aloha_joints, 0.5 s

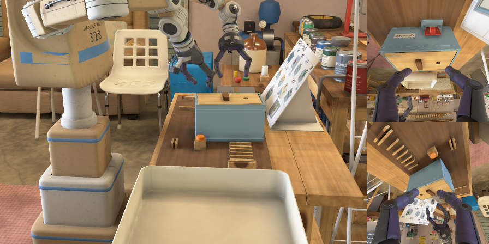R joints 110 44 -105 114 -51 4 17, 444 -158 241, 30 46 -84, -83 55 0, 37, tips 0 -27 146, 0 26 146. L joints 102 13 -117 57 -39 41 -21, 546 75 209, 7 -58 -81, 100 10 1, 73, tips 0 46 146, 0 -44 147. Torso joints 528. Base. Camera 498 -1470 608, -8 93 -35, 100 8 0
[1.784, 0.235, -2.042, 0.988, -0.681, 0.713, -0.374, 0.58, 0.000, 0.046, 0.146, 0.000, -0.044, 0.147, 1.928, 0.776, -1.834, 1.991, -0.889, 0.063, 0.288, 0.29, 0.000, -0.027, 0.146, 0.000, 0.026, 0.146, 0.528, 0.000, 0.000, 0.000]

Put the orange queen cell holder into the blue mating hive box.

[1.938, 0.652, -1.981, 1.482, -0.811, 0.546, -0.310, 0.82, 0.000, 0.060, 0.146, 0.000, -0.059, 0.147, 1.647, 0.649, -1.949, 2.185, -0.851, -0.618, 0.786, 0.29, 0.000, -0.026, 0.145, 0.000, 0.026, 0.147, 0.528, 0.000, 0.000, 0.000]
